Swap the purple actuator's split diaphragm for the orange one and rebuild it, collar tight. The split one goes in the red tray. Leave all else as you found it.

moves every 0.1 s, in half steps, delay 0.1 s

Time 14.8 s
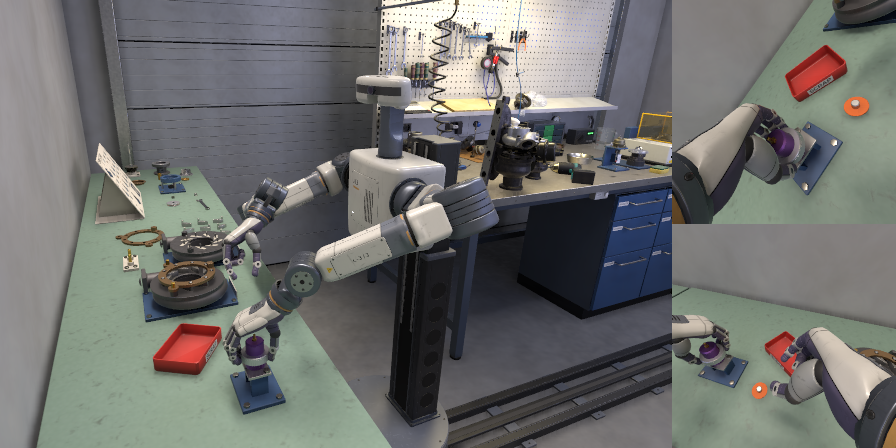C521 R446625496521584450408500461021t515521624i515571625m506543574r490540566l478539560e436624601 L460647448500600500600500501052t510486624i522419625m504420625r488424622l472422609e559565444

L497502501501450498500t510469493i498513498e476462517
L497502501501444498500e492508497
L497502501500432500500t507467492i499515498m501510498
L496500499499432502500
L494500501499458502500t504466491i500517498m501511498
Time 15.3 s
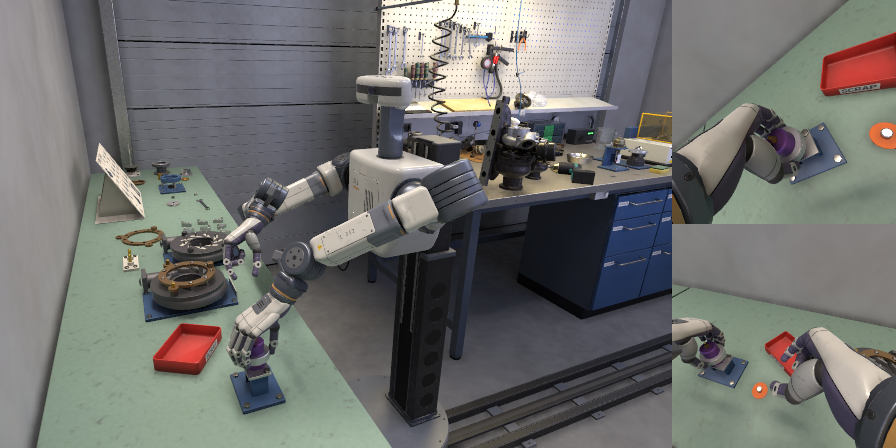C521 R446625496521584450408500461021t515521624i515571625m506543574r490540566l478539560e435624600 L461647447500600500585500552051t516485624i520418625m503421625r488424622l472422609e553558447

Lt504464491i500518498
Lt505463490
hold
L492500494t503474495i500512499m501508499
L482498480t501494500i500503500m500502500
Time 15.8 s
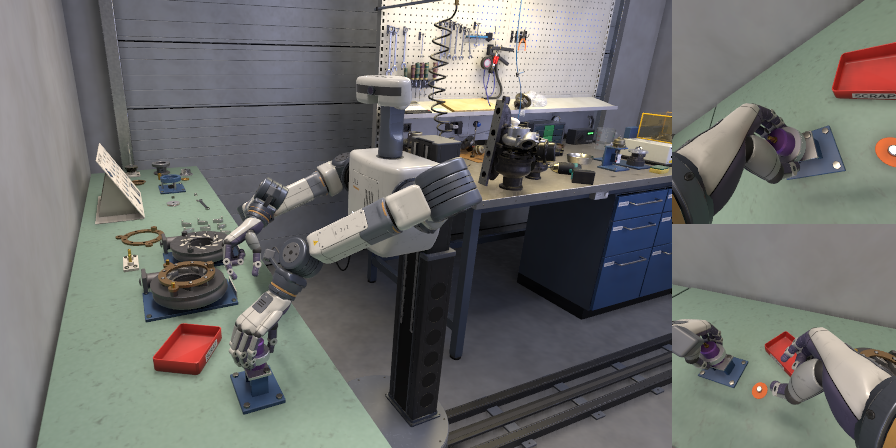C521 R446625496521584450408500461021t515521624i515571625m506543574r490540566l478539560e435624600 L461647447500600500579500562051t515485624i521418625m503421625r488424622l472422609e551557448

L473498472500498500500t500501500i500498500m500498500r500498500l500498500
R497502498 L469498486499494502500t500500499i500493500m500494500r500496500l500496500
L465500505499490502500t499498500i500491500m500491500r500491500l500492500
L458498508499488502500t501496500i500493500m500492500r500489500l500490499
L455498495497488501500t500493500i500498500
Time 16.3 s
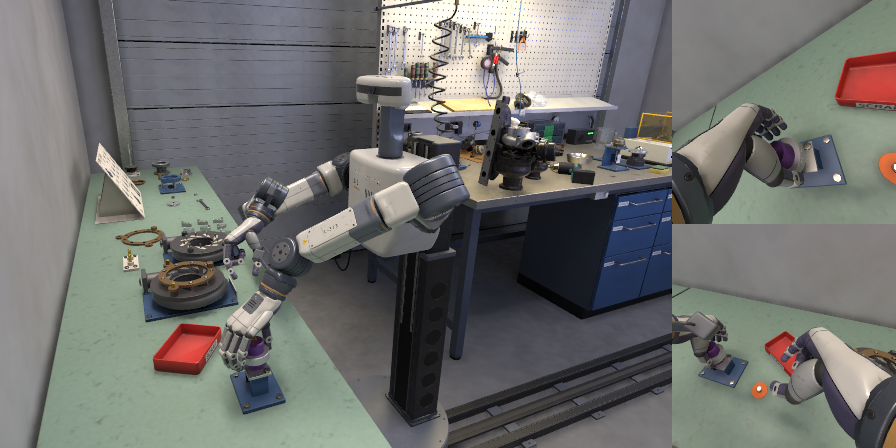C521 R446625496521584450408500461021t515521624i515571625m506543574r490540566l478539560e435624600 L454647447500600501575499566075t517503624i521412625m503414625r488415622l472413609e543556450

L456500482497490501500t498490500m501498500
L466500469500490500500t495489500
L481500458500490500500t493489500
L494500452499490502500t491491500
L510500451497490501500t489494500
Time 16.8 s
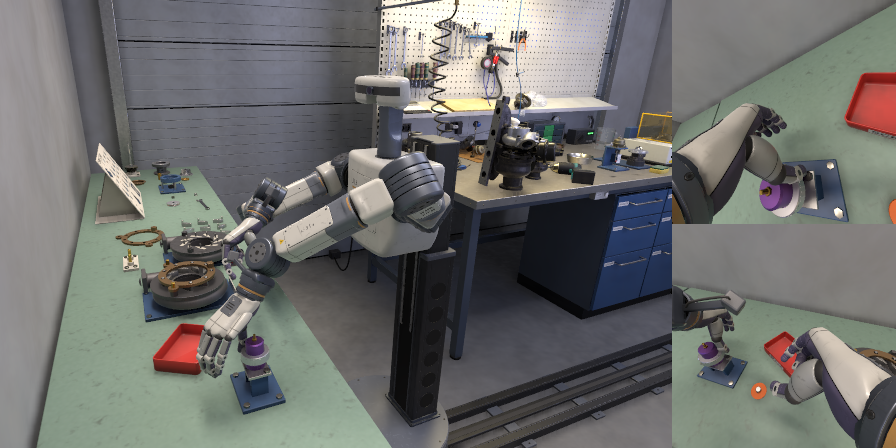C521 R446625496521584450408500461021t515521624i515571625m506543574r490540566l478539560e435624601 L446647442500600500569500572065t522492624i521412625m504412625r488411622l472410608e535556451

L525502454498490499500t488499500
L537502465500490500500t489504500
L544502479500490500500t492508500
L546502493500490500500t495510500
L543500508500490500500t499512500
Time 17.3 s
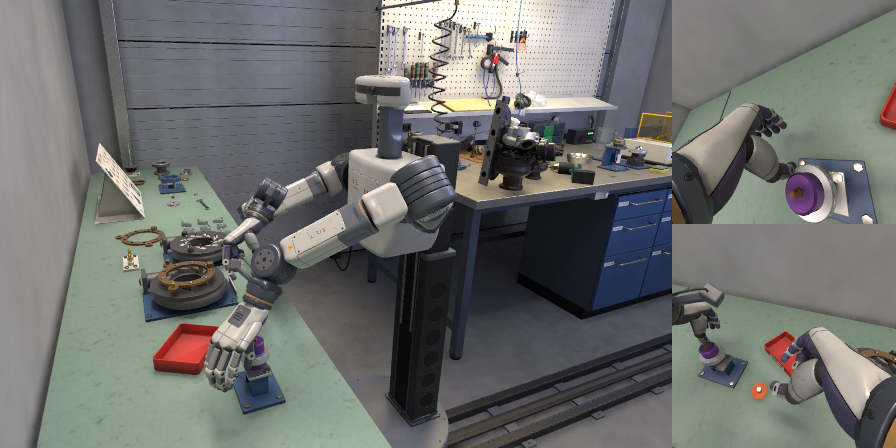C521 R446625496522584450408500461021t515521624i515571625m506543574r490540566l478539560e435624600 L454647433500600500561500579059t508486624i521412625m504412625r488411622l472410608e542557449

L537500523500490500500t502512499
L526500533500488500500t505512499
L513498538500488500500t508510500
L497496539497488501500t510507500
L482496536497488501500t511502501
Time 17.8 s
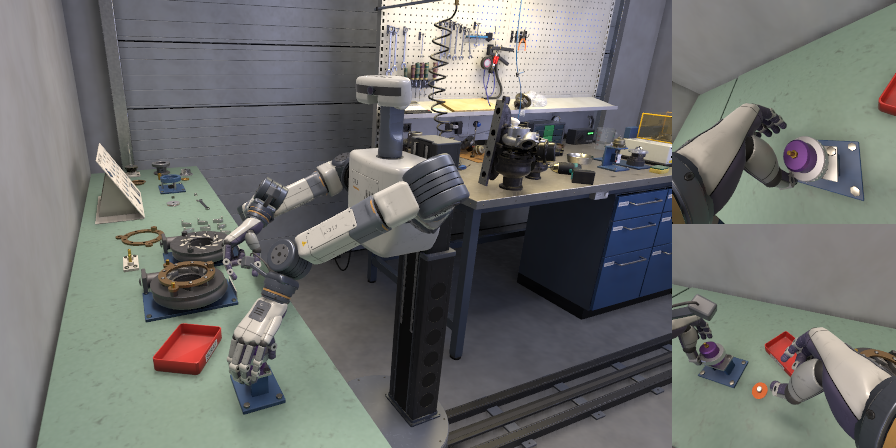C521 R446625496521584450408500461021t515521624i515571625m506543574r490540566l478539560e435624600 L461647440500600500553500585074t507501623i521412625m504412625r488411622l472410608e544556450

L471498528500490500500t512498501
L462498513502488501500t511495501
L459498496500488500500t509492501
L460498480500488500500t504490501
L470500470500488500500t499489501
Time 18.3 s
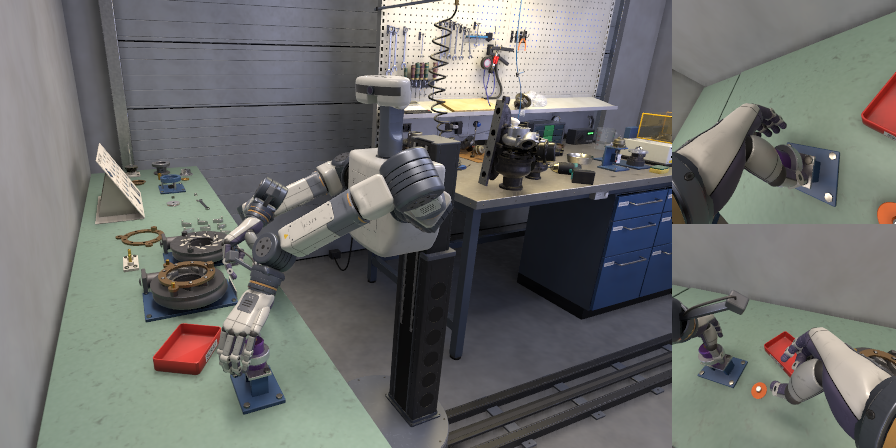C521 R446625496521584450408500461021t515521624i515571625m506543574r490540566l478539560e435624601 L452647443500600500545500589075t523502624i521412625m504412625r488411622l472410608e533555453

L484498460499488502500t496489500
L497498454497490501500t494490500
L513500456500490500500t492493500
L527500461500488500500t490495500
L539500468498490499500t488499500
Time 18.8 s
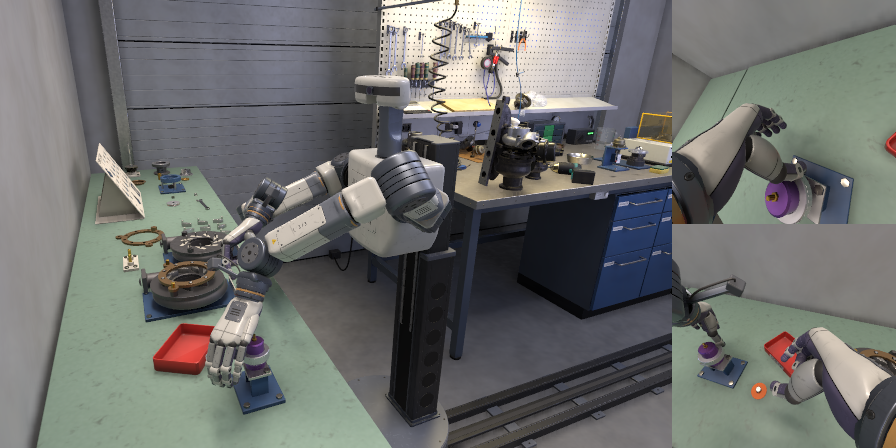C521 R446625496522584450408500461021t515521624i515571625m506543574r490540566l478539560e435624601 L451646433500600500535500594060t523487624i521412625m504412625r488411622l472410608e533556452

L546500483498490499500t488504500
L549502500500490500500t490508500
L543502515500490500500t493511500
L534500528500490500500t497513500
L523500538500490500500t501513500
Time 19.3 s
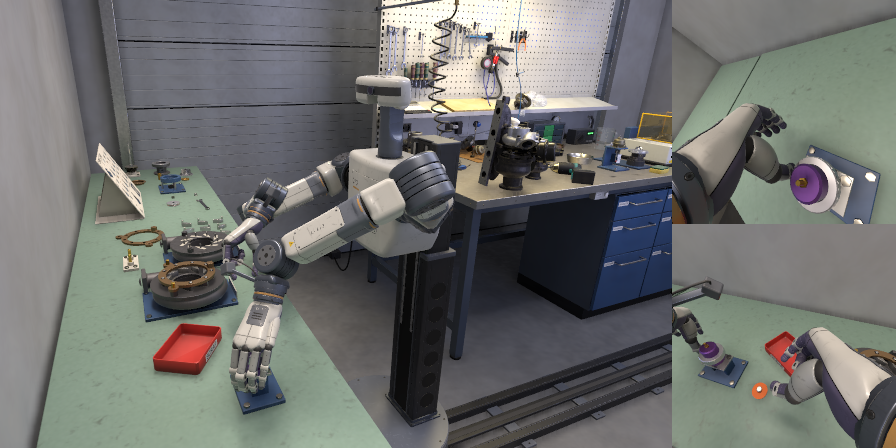C521 R446625496522584450408500461021t515521624i515571625m506543574r490540566l478539560e435624600 L463646433500600500526500597062t507488624i521412625m504412625r488411622l472410608e540555451

L509500540498490499500t505512500
L493498541498490499500t508509500
L478498536500488500500t510505500
L469498524500488500500t511501500e462504510
L462498510500488500500t512497501e464518502
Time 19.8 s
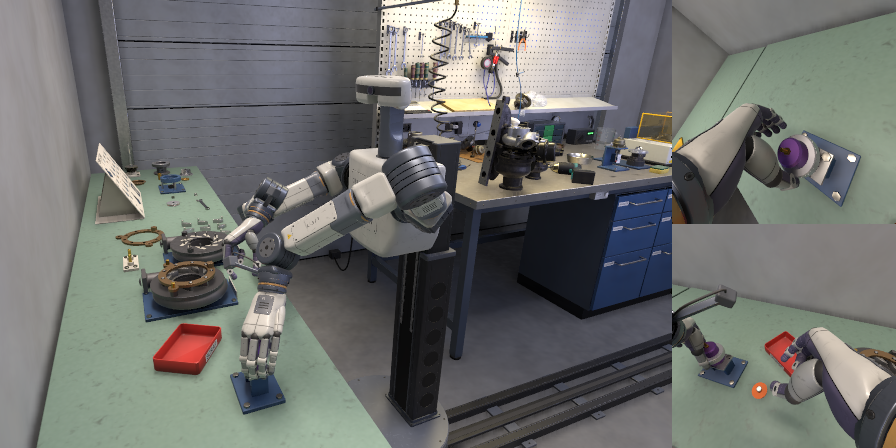C521 R446625496521584450408500461021t515521624i515571625m506543574r490540566l478539560e435624600 L462647442500600500518500598076t508503623i521412625m504412625r488411622l472410608e536553453

L461498493499488502500t511495501e470524498
L465498476499488502500t508492501
L475500466500488500500t503490500
L488500458500488500500t498489500
L503498456500488500500t495490500
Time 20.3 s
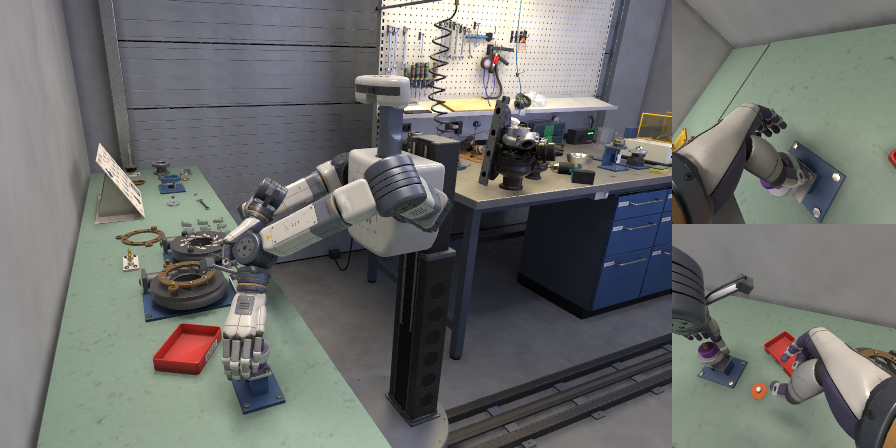C521 R446625496522584450408500461021t515521624i515571625m506543574r490540566l478539560e435624601 L453646438500600500507500600071t524498624i521412625m504412625r488411622l472410608e528558453

L520498458500488500500t493492500
L532498464500490500500t491494501
L543500476498490499500t489497501
L547502491498490499500t488502500
L546502507500490500500t489507500
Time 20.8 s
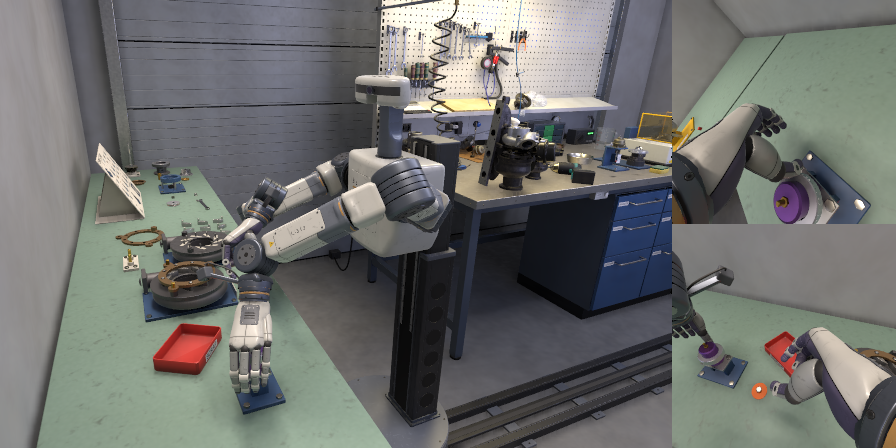C521 R446625496522584450408500461021t515521624i515571625m506543574r490540566l478539560e435624601 L461646430500600500496500600057t517484624i521412625m504412625r488411622l472410608e533558451

L540500523500492500500t492510499
L529500532498492499500t496512500
L517500539498490499500t501512500
L502498543500488500500t505510500
L487498540500488500500t507507500
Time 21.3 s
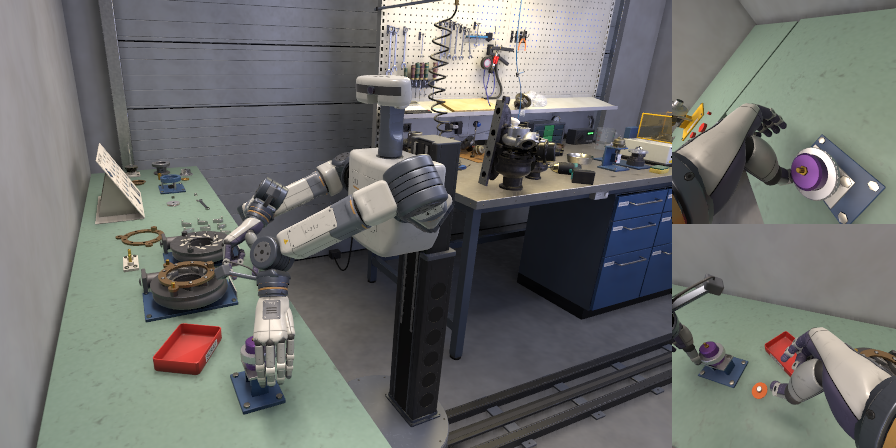C521 R446625496521584450408500461021t515521624i515571625m506543574r490540566l478539560e436624601 L468646438500600500488500599070t506497624i521412625m504412625r488411622l472410608e535557451

L476498532500488500500t509504500
L468498519499488502500t510500501
L463498504499488502500t510497501
L467496499500490500500t509494501
L485492511t506491501
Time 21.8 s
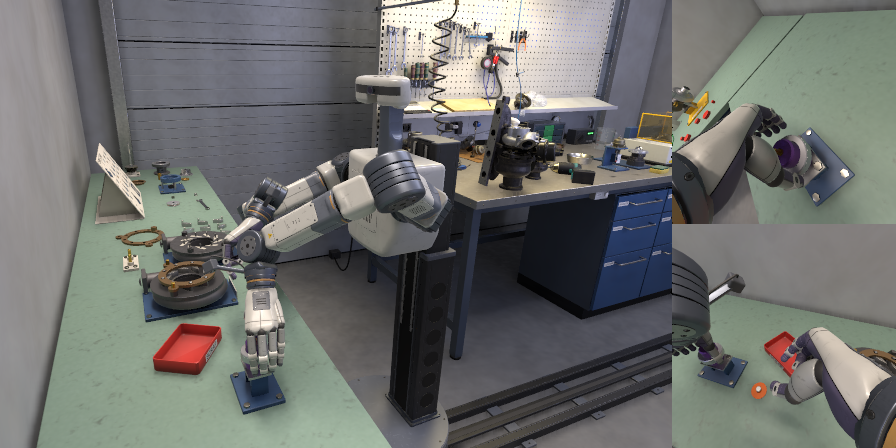C521 R446625496521584450408500461021t515521624i515571625m506543574r490540566l478539560e436624601 L460646444500600500479500598076t517503624i521412625m504412625r488411622l472410608e526557455

L502488526498496503500t503490500
L510482521496494517500t500492500
L511482512495492528500t497497500
L510486507493492534500t496501500e544500482
L509492504492492536500t496502500
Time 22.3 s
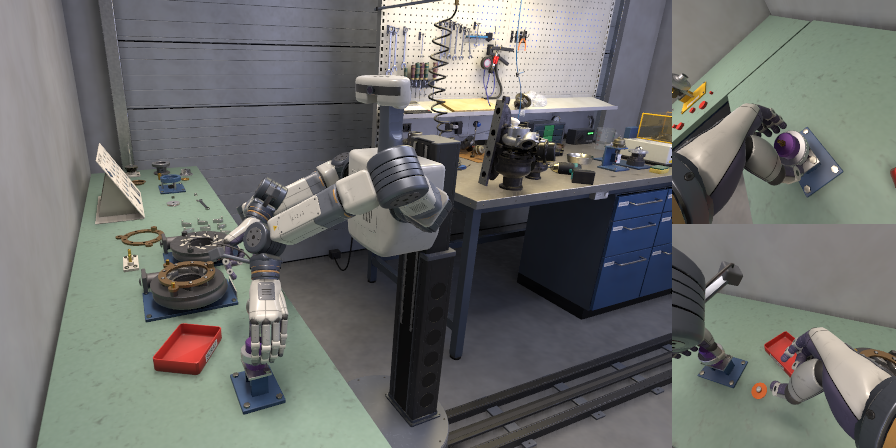C521 R446625496522584450408500461021t515521624i515571625m506543574r490540566l478539560e435624601 L461642448482598496473499596067t517493624i521412625m504412625r488411622l472410608e531554454

L508494503492492536500
L506496502493492534500
L503498502493492532500
L503500502495494525500
hold
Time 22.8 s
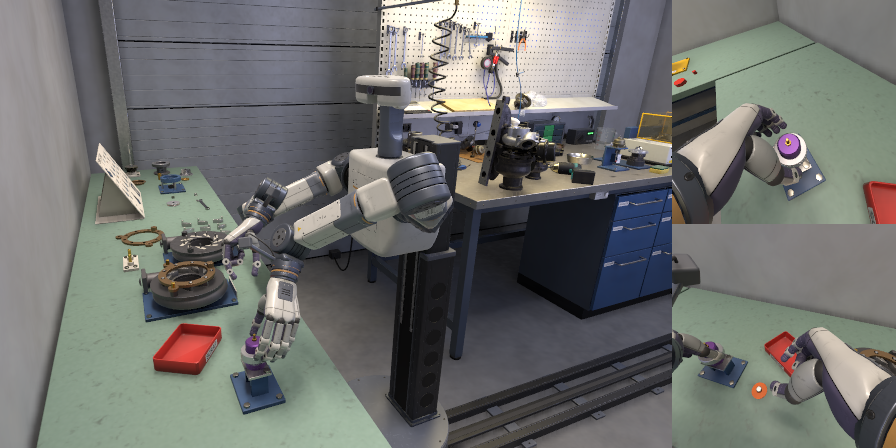C521 R446625496522584450408500461021t515521624i515571625m506543574r490540566l478539560e435624601 L461641448455588487467497594068t515495624i521412625m504412625r488411622l472410608e539556450

hold
hold
Lt502488500i500511500l501502501
Lt503479500i501516500
Li500515500
Lt501490500i500511500
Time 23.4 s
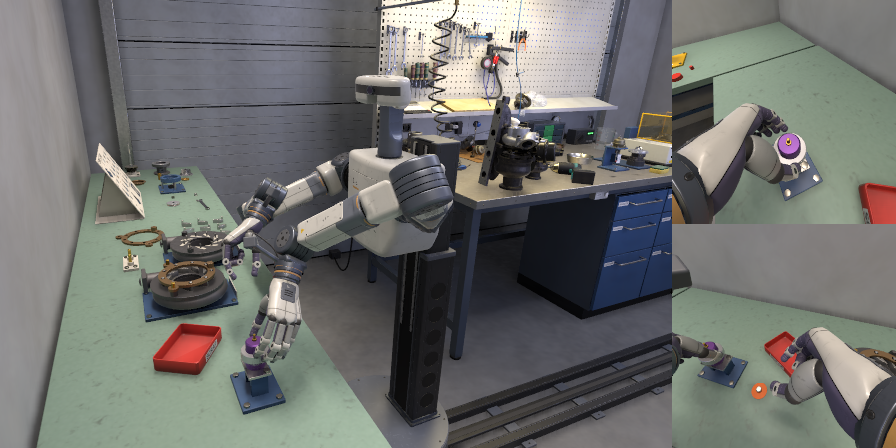C521 R446625496521584450408500461021t515521624i515571625m506543574r490540566l478539560e435624601 L461641448454588487467496594047t517480624i521425626m504412625r488411622l473411609e539557450

Lt500495500
Lt501493500i500509499
Lt501490499i499513498
Lt501487498i499516497
L500502500t501485496i499518495
Lt501486496
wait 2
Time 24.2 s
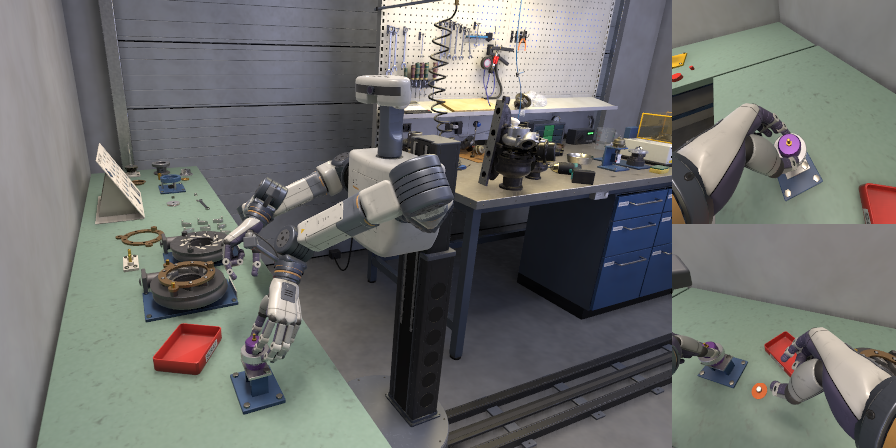C521 R446625496521584450408500461021t515521624i515571625m506543574r490540566l478539560e435624601 L462641448454588487467496594041t517478625i521431626m504412625r488411622l473412609e539557450

L500496500
L500488500
L500472500
L500454500499498502500
L501438498
L506430492
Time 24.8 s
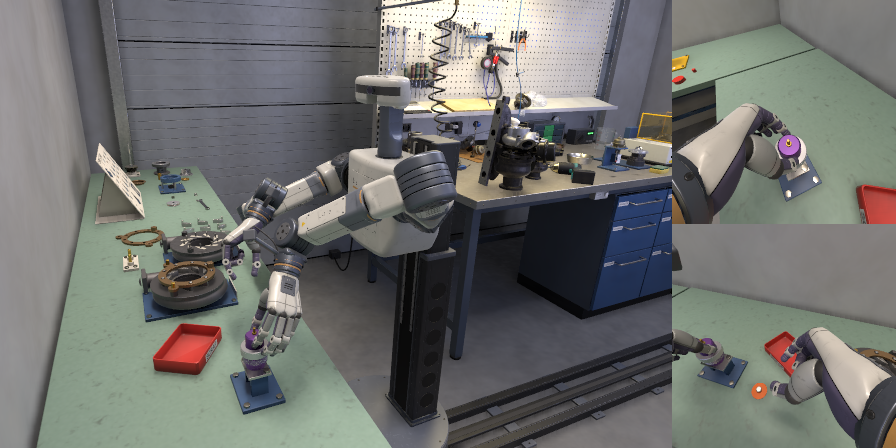C521 R446625496522584450408500461021t515521624i515571625m506543574r490540566l478539560e435624601 L462635448453587487466497594042t516478625i521432626m504412625r488411622l473412609e542554451

L520438468500496500500
R501500496 L534456443500492500500
R507502476500498500500e495480489 L547480425500488500500
R512504450500496500500e491452474 L550496418500488500500
R517508422500496500500e495432455 L552504414500488500500
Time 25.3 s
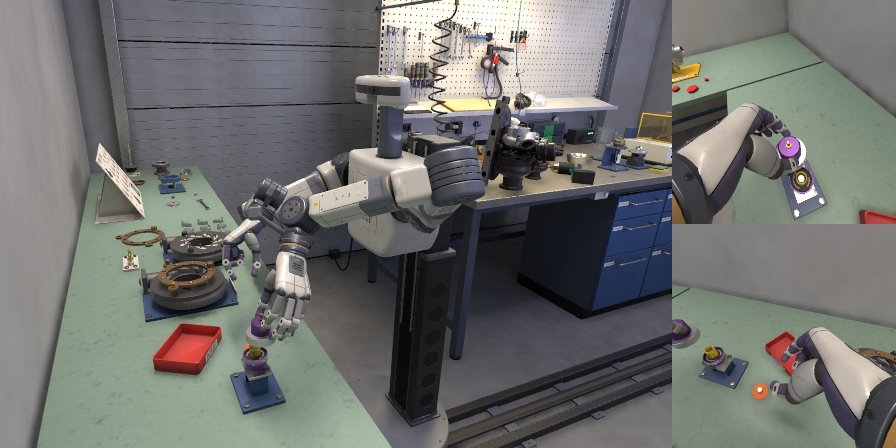C521 R446625494522584450408500460021t515521624i515571625m506543574r490540566l478539560e435622599 L468622437454587484461496592042t516478625i521432626m504412625r488411622l473412609e556553449

R520508404500494500500e511438432 L552504414500486500500
R524508398500492500500e526458423 L552504414498486499500
R526510396500492500500e534454419 L552504417498488499500
R523510399499494502500e535438425 L549502422500488500500
R523510407499494502500e539432430 L544502429500488500500
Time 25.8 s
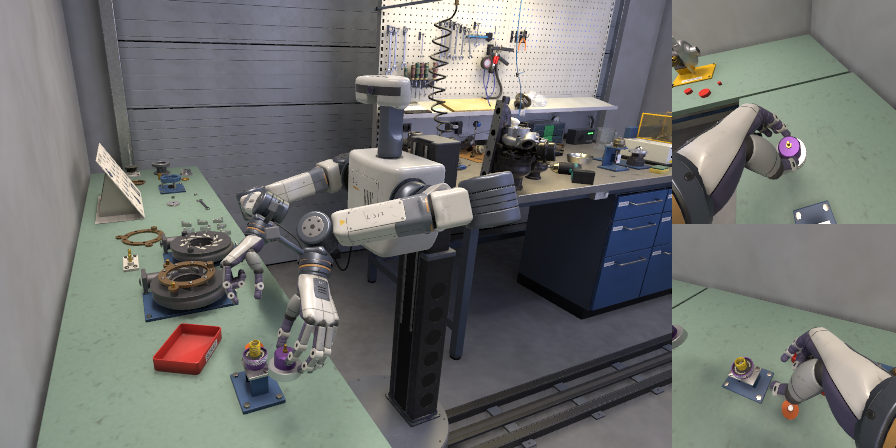C521 R453628466525584452411500454021t515521624i515571625m506543574r490540566l478539560e441604578 L484623412457588479450496587042t516478625i521432626m504412625r488411622l473412609e574565446

R518516435e532450449 L532502447500492500500
R511522464498496499500e520476470 L521500466497494501500
R505516486e509494487 L510500485
R501506498e501498498
L499498502500500500500
